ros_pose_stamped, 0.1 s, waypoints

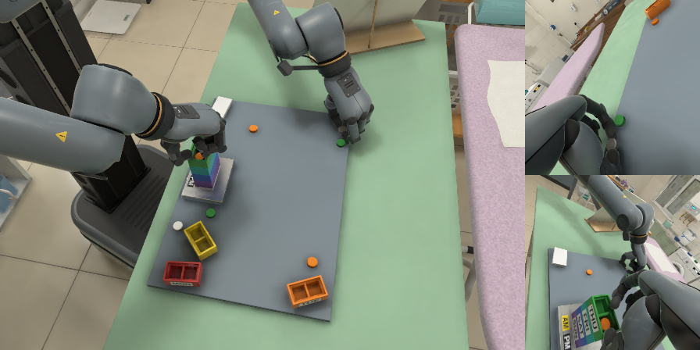R 483 -110 123, 2 -3 -100, 42 91 -2, 15, tips 17 24 107, 26 68 109, 6 44 74, -13 40 66. L 648 148 9, 4 8 -100, -91 41 0, 5, tips 17 -30 107, 25 -60 108, 6 -44 72, -13 -40 63. Base. Camera 800 -404 674, -30 46 -83, 86 52 -2
right_pose: {position: {x: 0.4830, y: -0.1103, z: 0.1230}, orientation: {x: 0.217, y: 0.976, z: -0.014, w: 0.015}}
right_gripper: {position: 0.0150}
right_thumb: {thumb_x: 0.0174, thumb_y: 0.0243, thumb_z: 0.1075}
right_index: {index_x: 0.0259, index_y: 0.0677, index_z: 0.1087}
right_middle: {middle_x: 0.0056, middle_y: 0.0438, middle_z: 0.0744}
right_ring: {ring_x: -0.0131, ring_y: 0.0404, ring_z: 0.0664}
left_pose: {position: {x: 0.6482, y: 0.1480, z: 0.0091}, orientation: {x: -0.540, y: 0.840, z: 0.024, w: 0.041}}
left_gripper: {position: 0.0051}
left_thumb: {thumb_x: 0.0171, thumb_y: -0.0302, thumb_z: 0.1069}
left_index: {index_x: 0.0251, index_y: -0.0599, index_z: 0.1080}
left_middle: {middle_x: 0.0056, middle_y: -0.0437, middle_z: 0.0716}
left_ring: {ring_x: -0.0132, ring_y: -0.0402, ring_z: 0.0629}
base: {forward: 0.0000, left: 0.0000, turn_left: 0.000}

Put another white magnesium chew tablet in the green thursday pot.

right_pose: {position: {x: 0.4849, y: -0.1136, z: 0.1388}, orientation: {x: 0.217, y: 0.976, z: -0.015, w: 0.015}}
right_gripper: {position: 0.0156}
right_thumb: {thumb_x: 0.0173, thumb_y: 0.0236, thumb_z: 0.1075}
right_index: {index_x: 0.0260, index_y: 0.0677, index_z: 0.1087}
right_middle: {middle_x: 0.0056, middle_y: 0.0439, middle_z: 0.0739}
right_ring: {ring_x: -0.0132, ring_y: 0.0402, ring_z: 0.0663}
left_pose: {position: {x: 0.6473, y: 0.1489, z: 0.0104}, orientation: {x: -0.539, y: 0.841, z: 0.027, w: 0.041}}
left_gripper: {position: 0.0022}
left_thumb: {thumb_x: 0.0174, thumb_y: -0.0315, thumb_z: 0.1066}
left_index: {index_x: 0.0252, index_y: -0.0577, index_z: 0.1076}
left_middle: {middle_x: 0.0056, middle_y: -0.0436, middle_z: 0.0695}
left_ring: {ring_x: -0.0132, ring_y: -0.0407, ring_z: 0.0607}
base: {forward: -0.0001, left: 0.0000, turn_left: 0.000}
